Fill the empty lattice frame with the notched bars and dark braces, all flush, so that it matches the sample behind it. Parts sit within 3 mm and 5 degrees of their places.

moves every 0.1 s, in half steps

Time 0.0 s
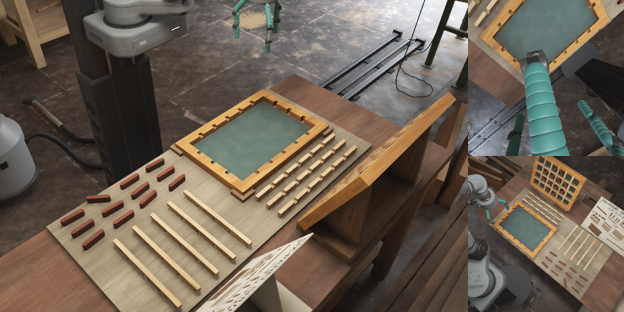C544 R525664552500600500431500428128e478557563

hold
R500504500
R500512500e500512500
R500524500e498526500
R500534500e498538500
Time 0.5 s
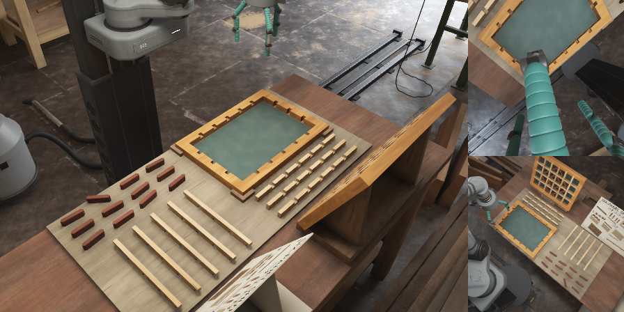C544 R525668552500600500431500428128e478560563

R500544500e502542500
R500554500e506544499
R500552500e506544499
R500544500e502542500
R500538500e498540500
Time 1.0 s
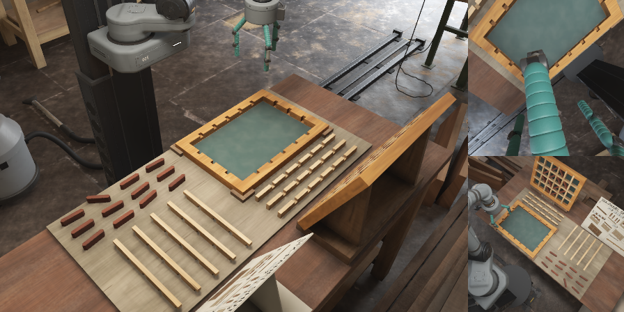C544 R525681552500600500431500428128e479572563

R500538500e498540500
R500542500e500542500
R500544500e500542500
R500540500e498542500
R500540500e500542500
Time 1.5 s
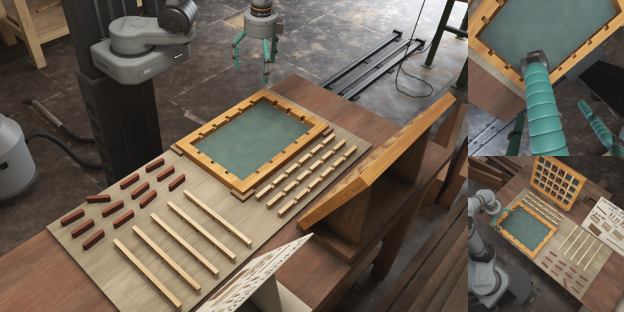C544 R525691552500600500431500428128e479583563

R500542500e500542500
R500540500e500542500
R500540500e498542500
R500542500e500542500
R500542502e500542500
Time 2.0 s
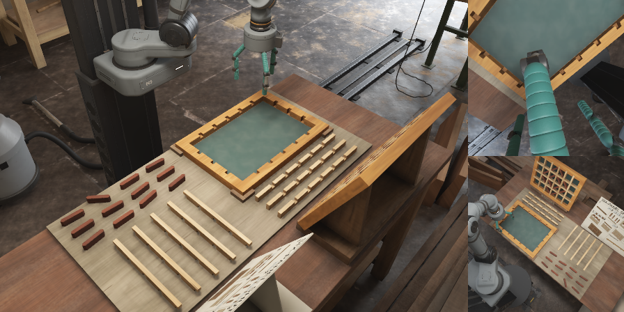C544 R525703552500600500431500428128e479594563

R500538500e498540500
R500528500e492540501
R500516500e494526501
hold
hold
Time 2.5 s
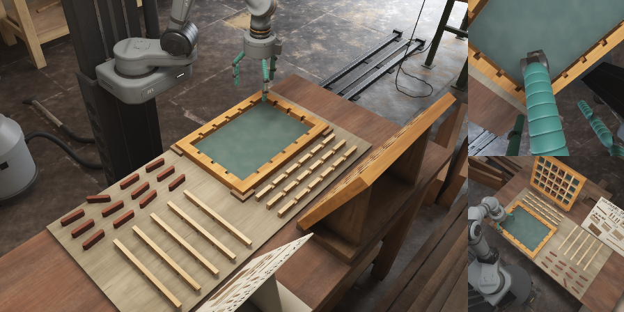C544 R525708552500600500431500428128e478602563

R503502490500504500460
R506504479500508500460
R513504463500516500460
R516504450500524500460
R519506440500530500460
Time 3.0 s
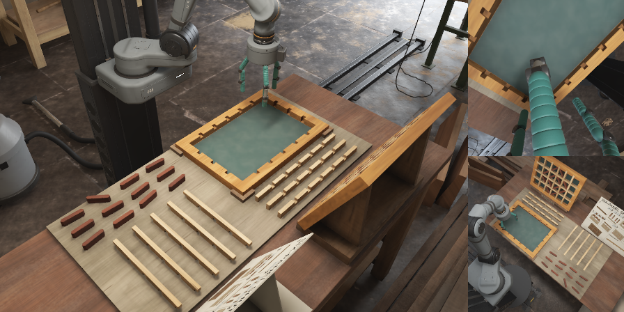C544 R528709544499600500421500439105e481603559

R520508434500534500460
R520506436500538500460
R519506440500538498460
R519506442498538498460
R519506444498538498460
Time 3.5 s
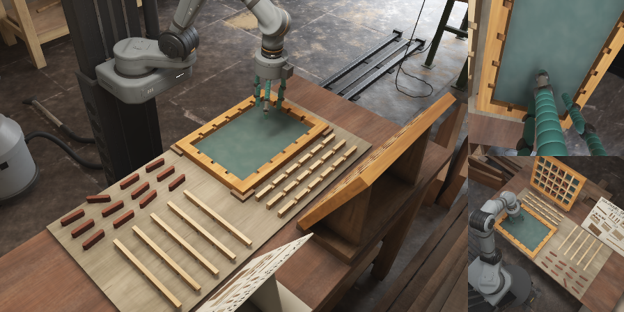C544 R534711527499600500405499470060e488606549

R519504446498538500466
R517504448500536500500
R517506446500538498500
R517506446498538498500
R517504448498538498500
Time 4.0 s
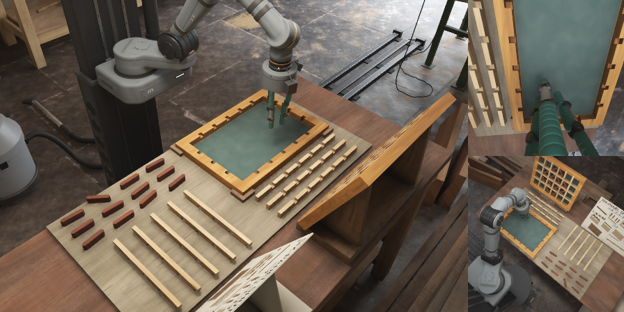C544 R539712513499600500400499505030e494611540

R517504448500538498500
R515506446500536500500
R517508446498536500500
R519508446498538498500
R519510444500538498500
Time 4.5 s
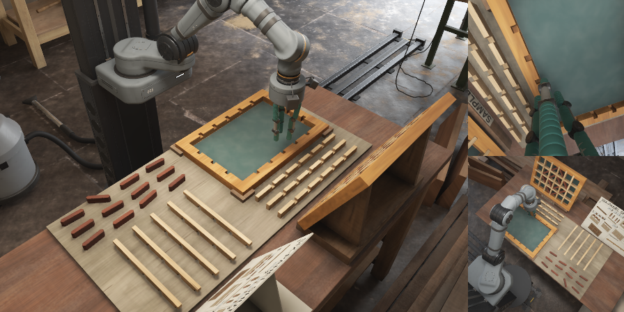C544 R543713498500600500408500540030e499617531

R518512438500538500500
R520516436500536500500
R521522442498532498500
R517528446498530498500
R514530461498522498500
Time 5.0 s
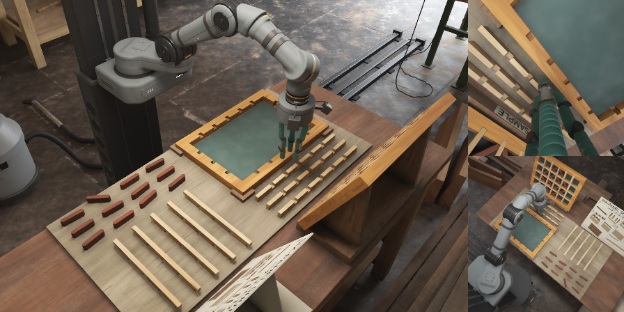C544 R548719483499600500425499567030e504628518

R510528473500514498500
R505520488
R502512496498502498500
hold
hold
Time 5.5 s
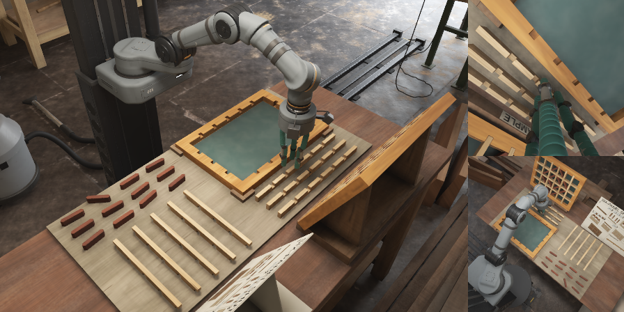C544 R549723481500600500428500570030e506632516

hold
hold
hold
R502508500
R502514502
R502516502500500502500
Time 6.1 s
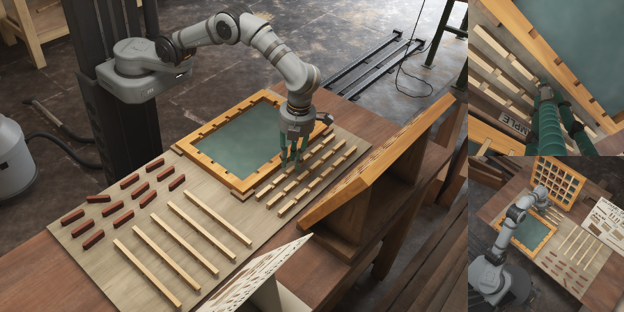C544 R550725481500600500428500570030e506633516

R502516502
R502516500
R500516500
R500514500
R500512500
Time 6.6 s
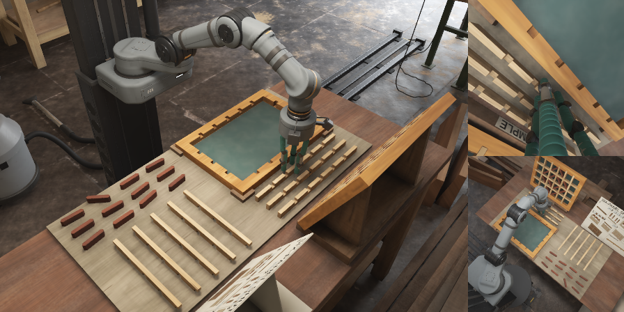C544 R550729481499600500428499570030e507635515

R500508500
hold
hold
R500500502500500500483
hold
R500502500
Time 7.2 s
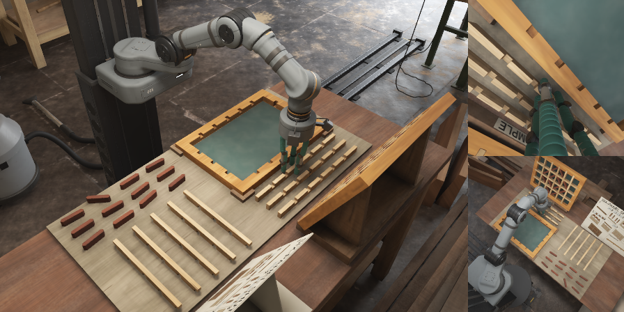C544 R550730481499600500428500570030e507635515

hold
hold
hold
hold
hold
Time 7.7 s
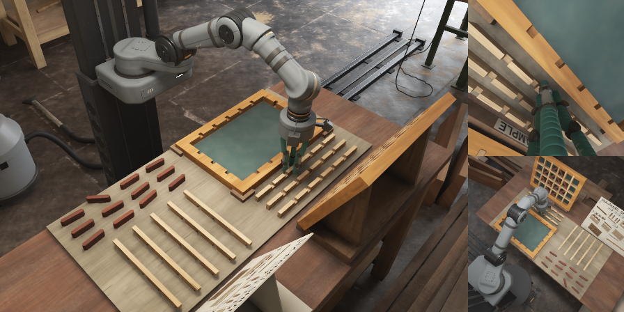C544 R550730481499600500428500570020e507636515

hold
hold
R500500500500500500504
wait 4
R500490500
R500478500
R500462500
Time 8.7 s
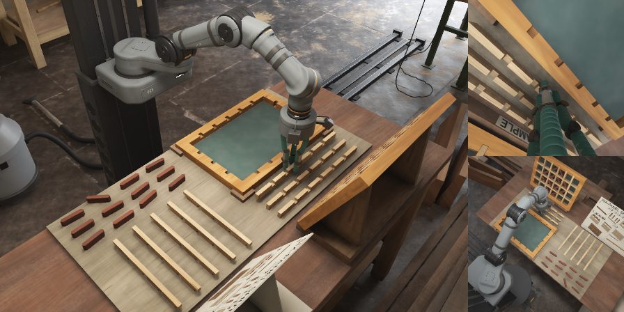C544 R550727481499600500428500570020e507635515

R498452502
R485456513
R472466529
R452478547
R437486562
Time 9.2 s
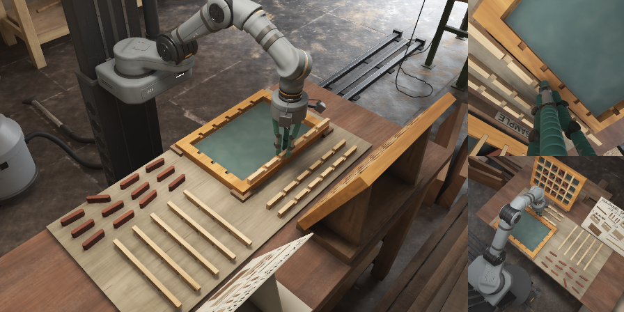C544 R542718488500600499428500570020e501624522

R428492571500500502500
R424496573
R423498575500500504500
R423498575
R423500575
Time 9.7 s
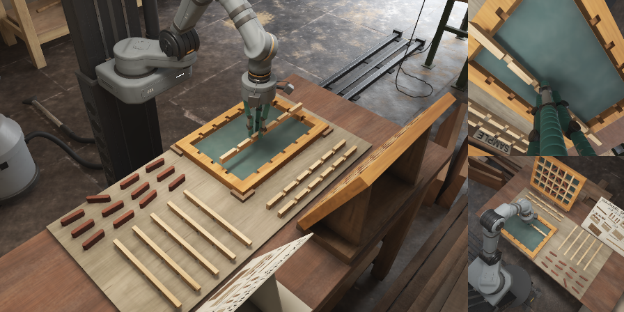C544 R522717508500600498428501570020e488609539

R424502571
R434504564
R445506555500500504500
R458510542
R472512527
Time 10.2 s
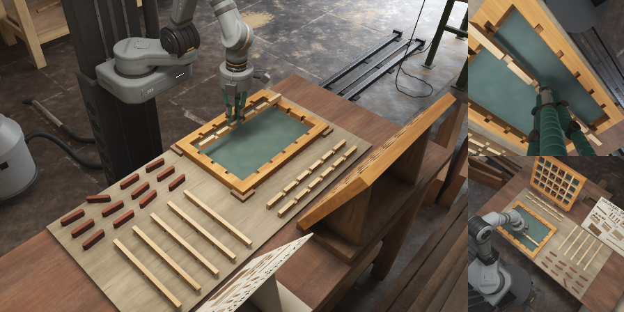C544 R506719522499600498428500569020e478603551

R485512513
R494508505
R498504502
hold
R500500500
hold
